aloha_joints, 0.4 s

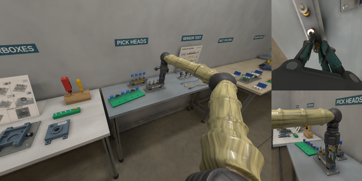R joints 104 66 76 65 -84 -92 128, 791 -726 945, 0 0 -100, 78 -62 0, 24. Torso joints 556. Camera 128 -46 1424, 73 -41 -55, -50 -87 0
[1.824, 1.145, 1.329, 1.140, -1.472, -1.602, 2.230, 0.22, 0.556]

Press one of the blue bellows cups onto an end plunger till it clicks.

[1.852, 1.142, 1.354, 1.144, -1.486, -1.646, 2.212, 0.22, 0.555]
